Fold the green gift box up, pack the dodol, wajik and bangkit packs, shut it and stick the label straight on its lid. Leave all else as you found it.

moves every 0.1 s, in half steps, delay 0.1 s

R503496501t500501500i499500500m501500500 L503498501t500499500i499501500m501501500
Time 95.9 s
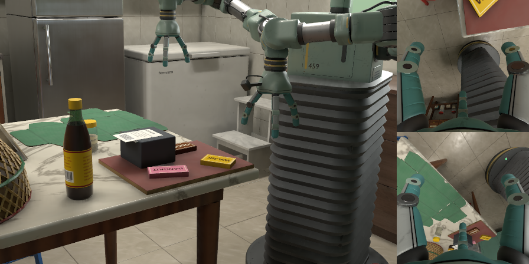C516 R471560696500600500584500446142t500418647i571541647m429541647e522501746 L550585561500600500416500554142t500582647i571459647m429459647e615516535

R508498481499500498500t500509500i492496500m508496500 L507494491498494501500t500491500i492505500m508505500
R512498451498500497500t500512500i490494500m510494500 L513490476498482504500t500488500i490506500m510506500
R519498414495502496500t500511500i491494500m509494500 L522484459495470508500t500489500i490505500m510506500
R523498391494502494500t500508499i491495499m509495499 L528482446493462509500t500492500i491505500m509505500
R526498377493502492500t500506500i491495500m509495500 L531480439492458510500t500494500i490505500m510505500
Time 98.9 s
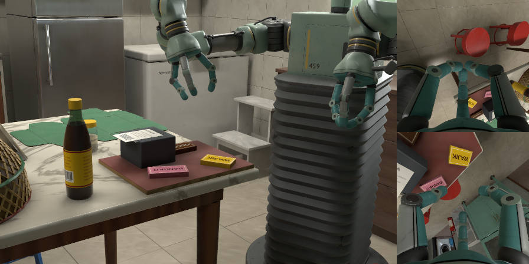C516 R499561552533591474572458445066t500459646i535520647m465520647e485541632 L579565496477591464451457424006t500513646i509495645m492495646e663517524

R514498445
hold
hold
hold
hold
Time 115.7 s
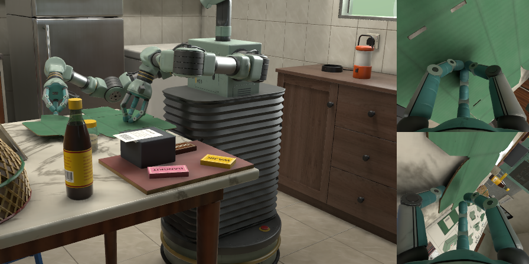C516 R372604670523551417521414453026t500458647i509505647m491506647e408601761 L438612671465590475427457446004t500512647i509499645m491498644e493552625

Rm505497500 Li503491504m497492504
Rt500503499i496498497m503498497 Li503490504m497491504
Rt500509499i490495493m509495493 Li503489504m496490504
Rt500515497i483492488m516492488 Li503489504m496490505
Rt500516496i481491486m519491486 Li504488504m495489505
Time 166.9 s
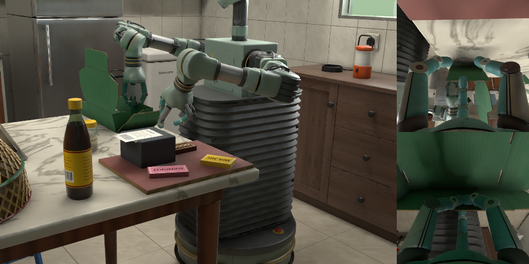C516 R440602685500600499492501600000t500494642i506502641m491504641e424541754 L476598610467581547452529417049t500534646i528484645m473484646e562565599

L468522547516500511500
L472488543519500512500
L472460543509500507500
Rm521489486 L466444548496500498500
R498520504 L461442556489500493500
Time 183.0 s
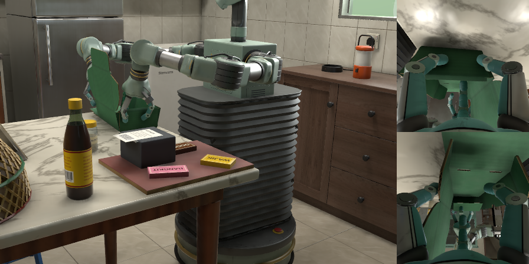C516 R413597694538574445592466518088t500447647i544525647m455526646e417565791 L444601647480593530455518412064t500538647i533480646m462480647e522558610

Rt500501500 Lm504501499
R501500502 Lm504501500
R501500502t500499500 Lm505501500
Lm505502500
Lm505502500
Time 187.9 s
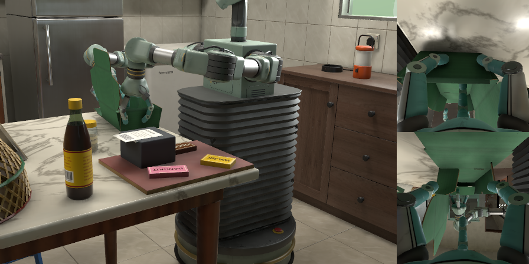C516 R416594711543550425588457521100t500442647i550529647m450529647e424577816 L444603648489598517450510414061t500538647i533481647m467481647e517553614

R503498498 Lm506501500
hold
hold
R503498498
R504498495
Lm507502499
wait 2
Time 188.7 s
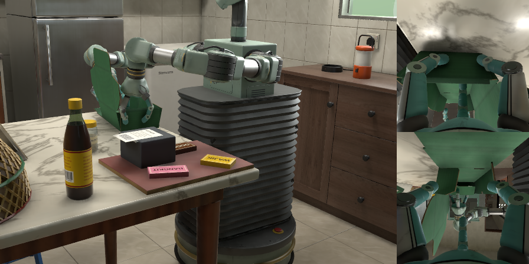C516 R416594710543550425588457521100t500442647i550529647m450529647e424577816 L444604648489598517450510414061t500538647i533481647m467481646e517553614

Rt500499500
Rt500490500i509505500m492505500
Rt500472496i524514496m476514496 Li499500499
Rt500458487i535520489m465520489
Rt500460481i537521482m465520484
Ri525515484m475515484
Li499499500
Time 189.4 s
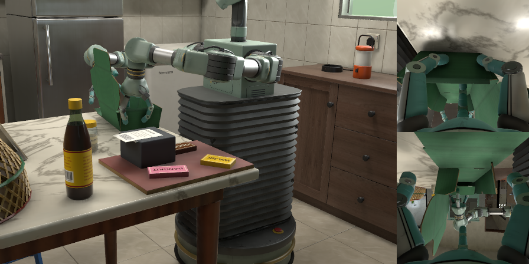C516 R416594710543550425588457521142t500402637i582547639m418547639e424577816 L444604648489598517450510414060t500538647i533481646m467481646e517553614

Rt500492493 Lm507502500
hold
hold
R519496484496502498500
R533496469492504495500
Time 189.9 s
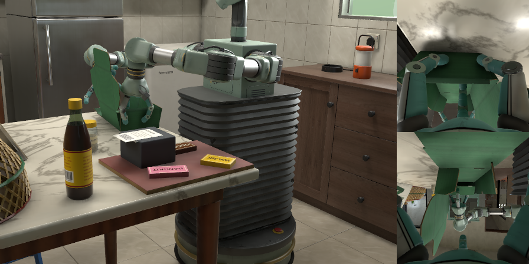C516 R416594710543550425588457521142t500391627i595555629m406555629e424577816 L444604648489598517450510414061t500538647i533481646m467481647e517553614

R544496457490506495500
R541496455491506496500
R534496459493504497500
R527496460496502498500
R524496462496502498500
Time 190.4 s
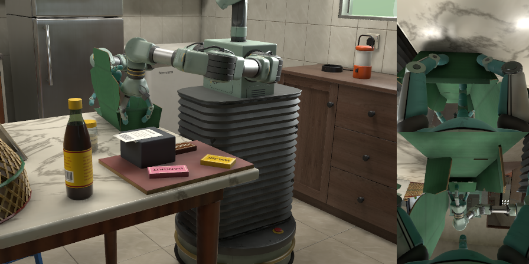C516 R423593702542544420587455521142t500391627i595555629m406555629e423580813 L444604648489598517450510414061t500538647i533481646m467481647e517553614

R522496463 Li499500500
R522496463496500498500
R519496465t500504503i496497503m504497503
R510498473497496499500t500505504i495497504m505497504
R497498483498494501500m505497504 L506506499499496498500
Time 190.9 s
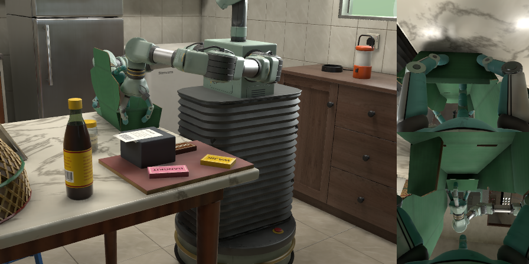C516 R428593694542541419586454522142t500392628i594555630m406555630e422582808 L444604648489598517450510414060t500538647i533481646m467481647e517553614

R487498489500492500500t500501501i499500500m500499500 L506506499499494498500
R482498490500490500500t500502501i496497503m504498503 L504504500499492498500
R480498491500488500500t500502502i494496505m505497504 L504504500499494498500
R482498490500488500500t500505503i493496505m507496505 L504504500500494500500
R485498490500490500500i493496505 L504504500500494500500
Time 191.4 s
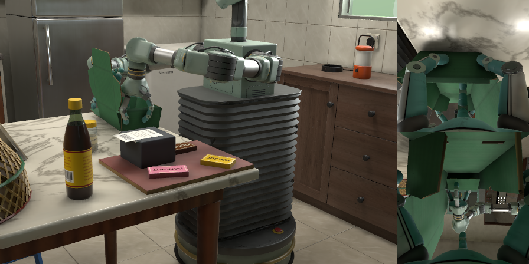C516 R425593691547541422585454527142t500396631i589552633m412551634e420582802 L444603648489598517453510412060t500538647i533481647m468482647e517553613

R489498493500492500500t500506503i491495505m506496503 L505504501500494500500
R494496494t500499500i501501499m495503497
Ri502501498m494503496 Lm505499499
Rt500497499i503501498 Li498500500
Ri502501499 Lm504498500
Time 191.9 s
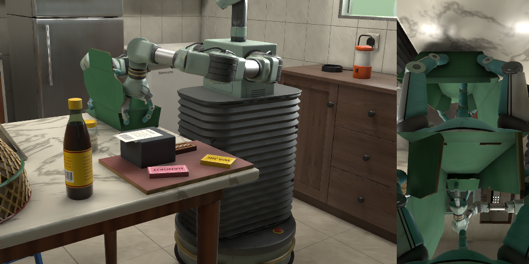C516 R423593689552541425583454532142t500399634i588551634m414550636e419582798 L444604648487598517456510411059t500538647i534481647m468483646e518553613

L504502502t500499500m504498500
hold
Ri499500501 Lm504497500
R501498502i498499501 Li498500500
hold
R501498502 Lm503497500
R501498502 Lm503497500
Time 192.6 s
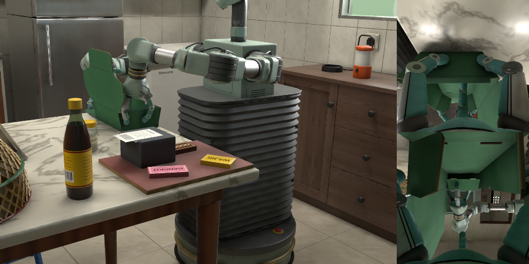C516 R422593690552541425583454532142t500398633i589551633m411551634e419582798 L445604648487598517456510411060t500538647i533481647m468482646e518553613

hold
Lt500499500
Lm503498500
L504500502503500501500m502498500
L504496500507500503500
L506492499511500507500
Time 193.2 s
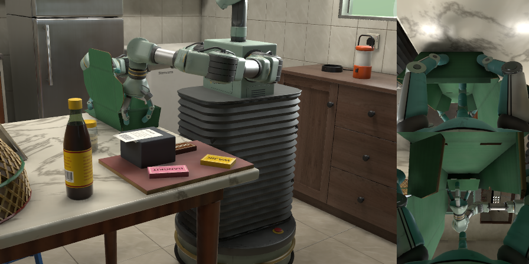C516 R422593690552540425583454532142t500398633i588551634m411551634e420582798 L445604648487598517456510411060t500538647i533481647m468480646e518553613

L508488498515500510500
Rt500510507m506497505 L509486495516500511500t500499500i498500499m502500500
Rt500512509m510495507 L507486496515500510500m502501500
R503498501 L505488497511500507500m502502500
Rt500500499i499499501m505497503
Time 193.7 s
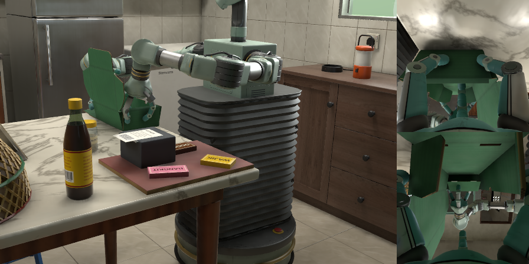C516 R422593690552541425583454532142t500404638i588551634m415549637e420582798 L446602647481594527456517412061t500538647i533481646m468478647e523557610

R504498502t500505502i487492508m512493506 Lm502503500
Rt500515505i474485513m525485509 Li498499500m501503500
Rt500526509i465480514m536479509 Lm501504499
R503498501t500521507i475485510m526485506 L503498501
Rt500517507i482487508m514492504
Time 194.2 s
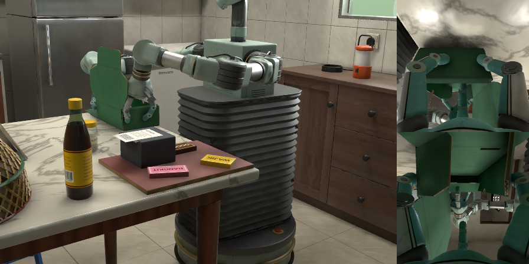C516 R422594690552541425583454532142t500415643i575545641m441534648e420582798 L446601647480593530455518412060t500538647i533483646m467481647e524558609

Rt500515507i487485509m501499503 Li498496501
Rt500511506i493488507m492504501 Li498495501
R504496500t499509504i496490505m488507499 Li497495501
Rt499507503i498492503m487508498 Li497494501
Rt499506502i498494502m489507497 Li497494500
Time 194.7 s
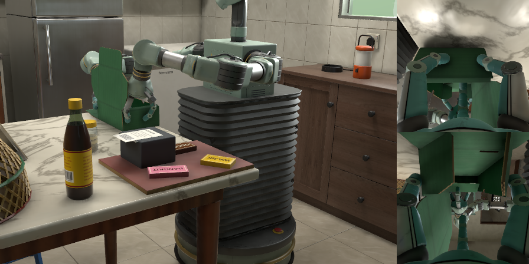C516 R422594691551541425583454531139t500416646i575546643m448530652e420582799 L446601646480593530455518412060t500538647i534483647m467482646e524558609

Rt499505502i498495502m492505498 Li497494500
R505498497t499504502i498496502m494504498 Li496493500
Rt500503501i498497501m495503498 L502500503497502499500m502501500
Rm496502498 L502504503492504495500i496494499
L502512503484504489500t500494500i493501499m501500500
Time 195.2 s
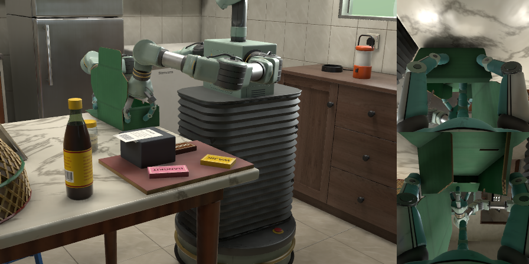C516 R422594691551541424583454531142t500415645i578546642m435538649e420582799 L446601647480594529455518412060t500537647i534481647m467481646e524558609

Ri497497502m498501499 L500520507475502482500t500495500i495503500m501500500
Ri497497502 L498524508468502477500t500495500m500499500
Rt500504501 L498526508465502477500t500495500i496503500
Rm499501500 L499524505469500479500t500495500i495503500
Rt500504502 L499520503475500485500t500499500i495503500
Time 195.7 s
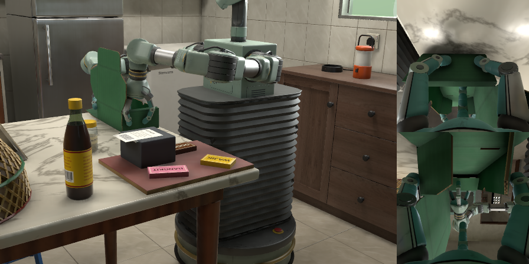C516 R422594690551541424583454531142t500414645i578546642m432539647e420582799 L446605647492599512455507411053t500532647i529484647m467481647e516552614

L502514499485500490500i495502500
Li494502500
L504502495504502502500i494502500
L506500494512502509500i494502500
L507500491519500512500i493503499
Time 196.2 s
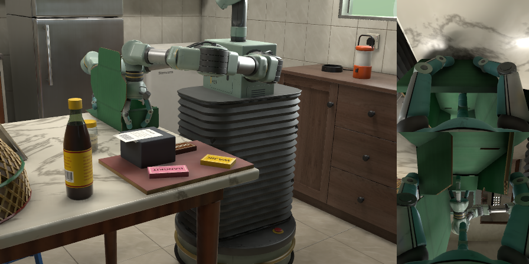C516 R422594690551541424583454532142t500413645i578546642m431540647e420582799 L446608647499600501455501410049t500531647i524487647m467480647e512550618

L507498491520500514500i493503499
L506496494518500510500i493503499
L505494497511500507500i493502499m501500500
L503494498i493502499m501500500
L503492498i492502499
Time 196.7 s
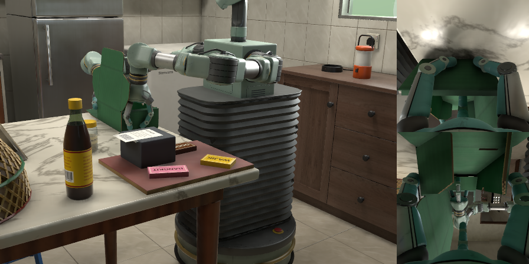C516 R422594690551541424583454532142t500414645i577545642m431540647e420582799 L447608645490598515455509411047t500531647i521490648m465480647e519555612

L503494498497500499500i492502499m501500500
Li491503499
L504498502496500498500i490503498
Li490503498
L502498503496500498500i489503498m501500500
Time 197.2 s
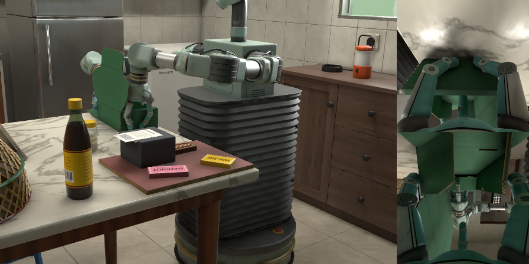C516 R422594690551541424583454532142t500414645i577545643m431540647e420582799 L447608645491599514455508411045t500531647i517493649m464480647e519554612

L501500502496500498500i489503498
Li489503498
Lt500498499i492502496m503500499
Lt500489497i481508489m515508496
L501498502t500479492i471514479m528515490
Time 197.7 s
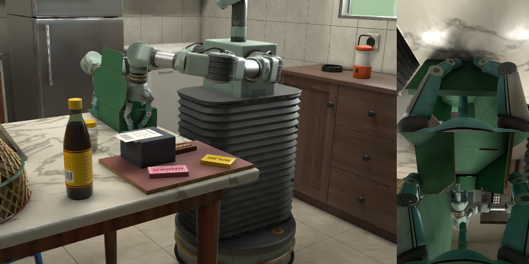C516 R422594690551541424583454532142t500414645i577545642m431540647e420582799 L447608645492599512455507411042t500531647i513496649m463480647e518553613

Lt500475489i466516472m534519485
Lt500483491i475510478m526513487
Lt500487494i478508484m516508492
Lt500494498i485504492m508503498
Lt500500501i492499498m500498501
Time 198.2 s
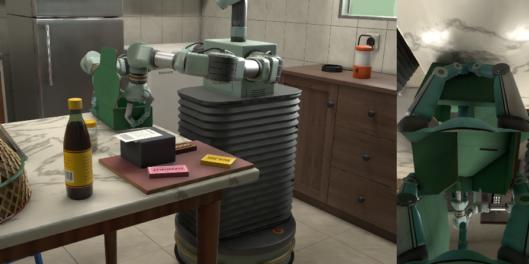C516 R422593690551541424583454531142t500414645i577546642m431540647e420582799 L447608645493599511455507411011t500515642i499505640m482492641e518554613

Lt500507503i500494503m493494504
Li501494503m492494503
Lt500502501i497496501m497498501
Lt500490496i484504490m513508494
Lt500480490i473511478m525516486
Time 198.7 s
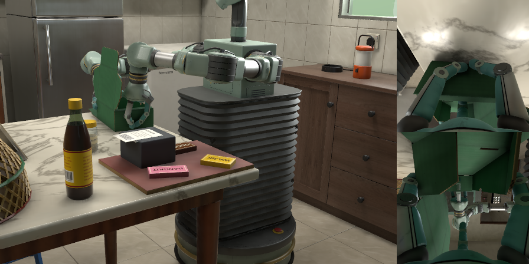C516 R422594690551541424583454532142t500414645i578546642m431540647e420582799 L447608645492599511455507411021t500522645i502502645m475485646e518553613

Lt500479489i471512474m527516484
Lt500487494i477508482m517509491
Lt500494498i485504490m509503497
Lt500501500i492499496m501499500
Lt500506502i499495501m494495502
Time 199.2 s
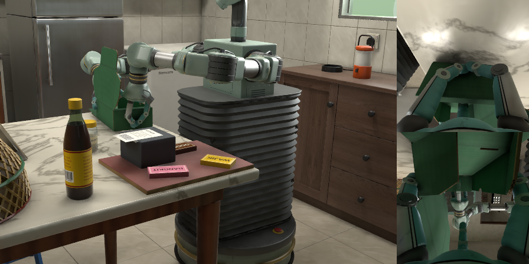C516 R422593690551541424583454531142t500414645i578546642m431540647e420582799 L447608645493599511455507411011t500515643i498504644m482491643e518553613

Lt500506502
hold
Lt500495498i489501494m506504498
Lt500484492i478508483m519512490
Lt500478488i470512473m528517484
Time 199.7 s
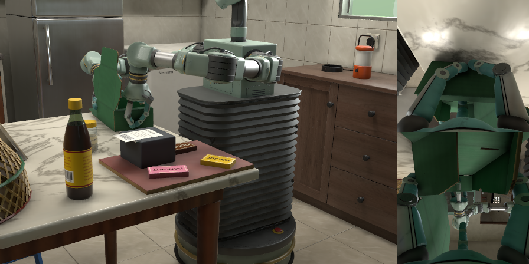C516 R422594690551541425583454532142t500414645i578546642m431540647e420582799 L447608645492599512455507411016t500518644i500504645m478486645e518553613

Lt500483491i473511476m523513487
Lt500491495i481506485m514507493
Lt500498499i488501493m506502498
Lt500504501i496496499m498497501
Lt500507502i499494501m494496502
hold
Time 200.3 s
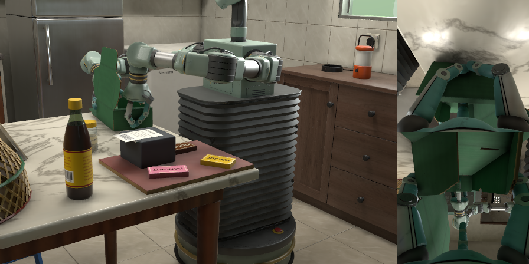C516 R422593690551541424583454531142t500414645i578546642m431540647e420582799 L447608645493599511455507411014t500517643i499504644m481489644e518553613

Lt500502501i496496499m498499501
Lt500489496i484504489m513508495
Lt500480490i473511477m525515486
Lt500479489i471512474m527516484
Lt500488494i478508482m517509491
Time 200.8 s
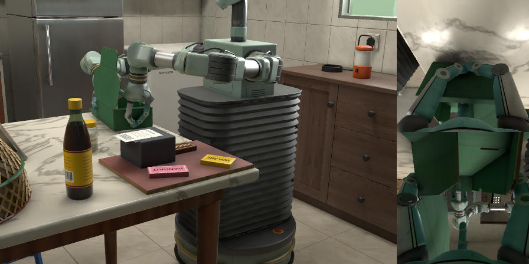C516 R422594690551541424583454531142t500414645i578546642m431540647e420582799 L447608645492599511455507411011t500515642i498504643m482491643e518553613

Lt500495498i485504490m510504496
Lt500502501i493499497m502499500
Lt500507502i499495501m495495502
Li499495501
Lt500504501i498495500
Lt500493497i487502492m509506496
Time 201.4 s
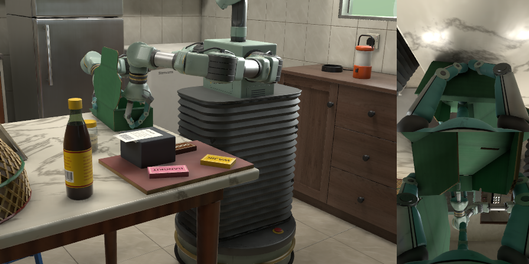C516 R422594690551541425583454532142t500415645i578546642m431540647e420582799 L447608645492599511455507411018t500521644i501503645m477486645e518553613

Lt500483492i476509481m521514489
Lt500478488i471512473m527517483
Lt500485492i475510478m521511488
Lt500492497i482505487m513506494
Lt500499500i489500494m505501498
Lt500506502i497495500m496497501
Lt500507502i499494501m495496502
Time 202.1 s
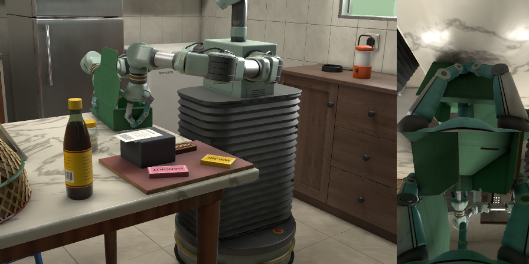C516 R422593690551541424583454531142t500415645i578546642m431540647e420582799 L447608645493599511455507411011t500515643i498504644m482490644e518553613

hold
Lt500495498i488501493m508505497
Lt500483492i476509481m521513489
Lt500478488i471512473m527517483
Lt500485492i475510478m521511487
